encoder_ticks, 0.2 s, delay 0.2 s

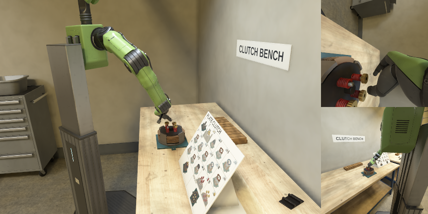R joints -57 68 95 34 -23, 269 -391 137, 72 -3 -69, 7 100 3, 19, tips 15 23 125, 15 71 125, 6 43 73, -10 40 66. Torso joints 931. Base. Camera -692 -1261 646, 69 66 -32, 68 -73 -5
1397,2821,3127,2432,1792,19,15,23,125,15,71,125,6,43,73,-10,40,66,931,0,0,2048

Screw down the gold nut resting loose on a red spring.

1469,2803,3264,2155,2092,19,15,23,125,15,70,125,6,43,73,-10,40,66,931,0,0,2048
